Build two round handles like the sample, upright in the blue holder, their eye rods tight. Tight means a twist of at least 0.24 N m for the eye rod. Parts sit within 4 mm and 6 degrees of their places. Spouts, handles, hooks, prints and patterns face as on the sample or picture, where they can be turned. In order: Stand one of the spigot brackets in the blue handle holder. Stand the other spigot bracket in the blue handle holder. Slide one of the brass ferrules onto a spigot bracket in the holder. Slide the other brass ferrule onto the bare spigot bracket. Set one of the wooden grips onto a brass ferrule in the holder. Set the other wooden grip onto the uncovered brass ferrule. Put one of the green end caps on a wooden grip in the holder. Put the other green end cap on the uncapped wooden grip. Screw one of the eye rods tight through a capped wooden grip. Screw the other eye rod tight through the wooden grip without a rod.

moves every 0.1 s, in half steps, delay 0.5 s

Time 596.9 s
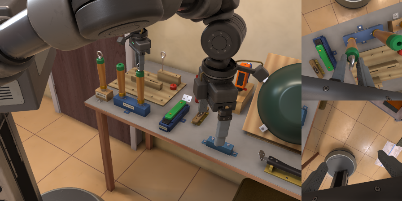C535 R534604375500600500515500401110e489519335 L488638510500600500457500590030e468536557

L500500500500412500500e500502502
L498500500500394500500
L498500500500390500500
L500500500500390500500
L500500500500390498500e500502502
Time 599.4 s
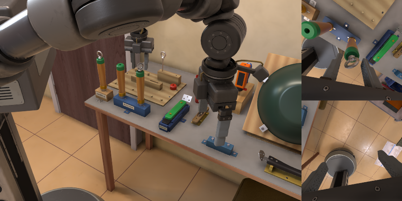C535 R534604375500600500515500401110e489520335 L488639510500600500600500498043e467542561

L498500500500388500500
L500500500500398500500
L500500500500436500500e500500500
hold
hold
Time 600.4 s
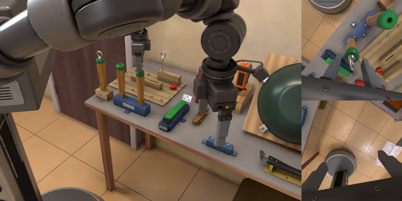C535 R534604375500600500514500401110e489520335 L488639510500600500507500600043e467545561

hold
L500500500500508500500
L500500500500546500500
L500500500500586500500
L500500500500606500500e501490496
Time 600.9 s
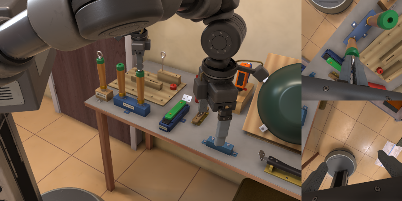C535 R534604375500600500515500401110e489520335 L488638510500600500507500600006e467545562

L500500500500608500500
L500500500500612500500
L500500500500612500500
L500500500500610500500e501488496
L498500500500608498500
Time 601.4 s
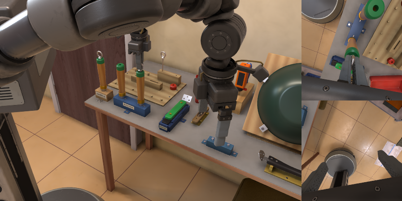C535 R534604375500600500515500401110e489520335 L488638510500600500556500583006e467544561

L498500500500610498500
L500500500500610500500
L502500500500612500500e501492496
L500500500500610500500
L500500500500610498500
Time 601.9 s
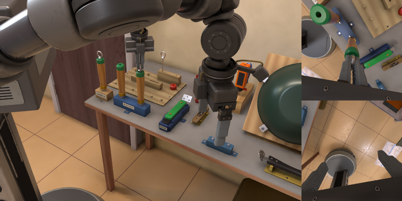C535 R534604375500600500515500401110e489520335 L488639510500600500600500494006e467542561

L500500500500610498500
L500500500500608500500e501492496
L500500500500610500500
L500500500500610498500
L500500500500610498500e501494496
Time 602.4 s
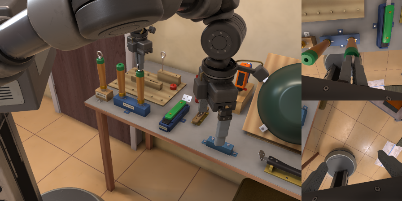C535 R534604375500600500515500401110e489520335 L488639510500600500546500411006e468541560

L500500500500610500500
L500500500500610500500e498488498
L500500500500610500500
L500500500500610500500
L500500500500612500500
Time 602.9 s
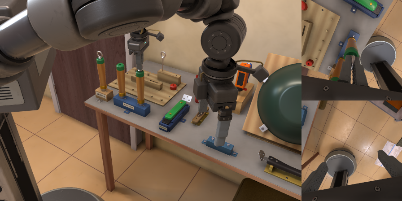C535 R534604375500600500515500401110e489519335 L488639510500600500448500414006e468539559

L500500500500610500500e500492498
L500500500500610500500
L500500500500610500500
L500500500500610500500e498492498
L500500500500602500500
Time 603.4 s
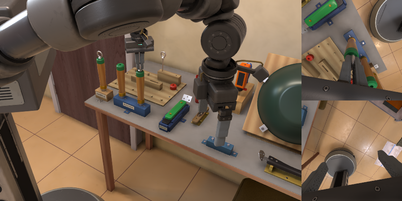C535 R534604375500600500514500401110e489520335 L488639510500600500400500500006e468538558

L500500500500566500500
hold
hold
hold
L500500500500500500537
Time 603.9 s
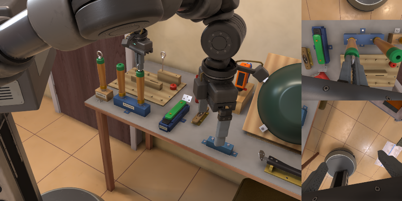C535 R534604375500600500514500401110e489520335 L488639510500600500446500584006e468536557

hold
hold
hold
hold
hold
L500500500500476500500
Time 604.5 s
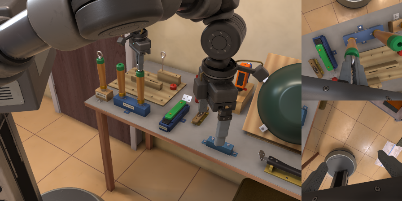C535 R534604375500600500514500401110e489520335 L488639510500600500455500590018e468536557

L500500500500432500500
L500500500500402500500e499500504
L500500500498392500500
L500498500498388500500
L498500500500388500500e500504502
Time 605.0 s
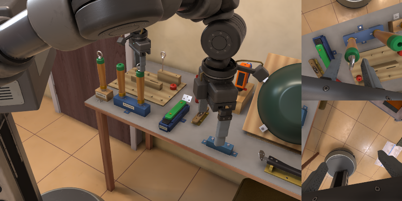C535 R534604375500600500515500401110e489520335 L488639510500600500454500589043e468536557

L500500500500392500500
L500500498500392500500
L500500500500388500500
L500500500500390500500e500500502
L500500500500390500500
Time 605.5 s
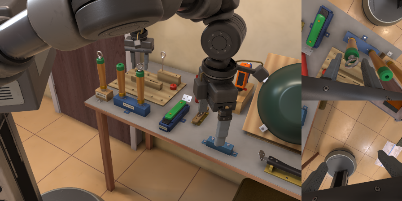C535 R534604375500600500515500401110e489520335 L488639510500600500401500515043e468538559

L500500500500392500500
L498500500500390500500
L500498500500390500500e500504502
L500500500500390500500
L500500500500392500500
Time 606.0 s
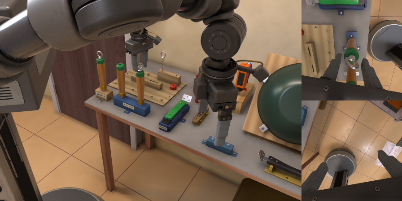C535 R534604375500600500514500401110e489520335 L488639510500600500443500418043e468539559

L500500500500390500500e499502504
L500500500500390500500
L500500500500388500500
L498500500500390500500e500504502
L500500500500390500500
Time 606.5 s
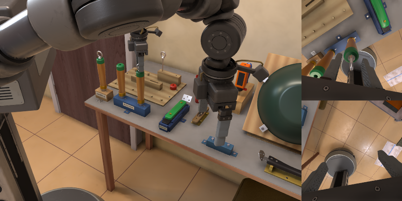C535 R534604375500600500515500401110e489520335 L488639510500600500541500409043e468541560

L500498500500390500500
L500500500500390500500e499502504
L498500500500390500500
L500500500500390500500
L500500500500390500500
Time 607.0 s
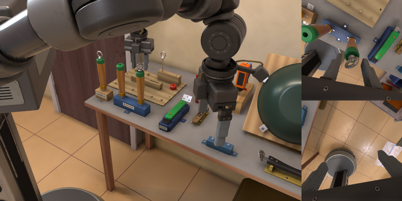C535 R534605375500600500515500401110e489520335 L488639510500600500598500478043e468542561

L500500500500392500500e499502504
L500500500498390500500
L498500500500414500500
L498500500500458500500
hold
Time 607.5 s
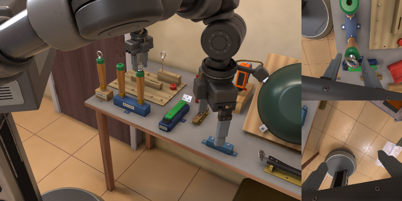C535 R534604375500600500515500401110e489520335 L488639510500600500569500573043e468544561

hold
L500500500500500500460
L500500500500500500460
L500500500500500500461
hold
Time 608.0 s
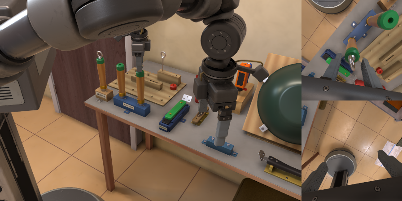C535 R534604375500600500515500401110e489520335 L488639510501600500506500600043e468545562

hold
hold
L500500500500524500500
L500500500500564500500e501494496
L500500500500590500500
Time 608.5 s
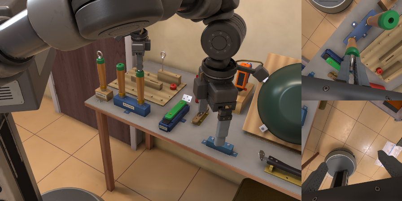C535 R534604375500600500514500401110e489520335 L488639510500600500506500600006e468545562

L498500500500598500500
L500500500500600500500e501492496
L500500500500602500500
L500500500500578500500
L500500500500538500500
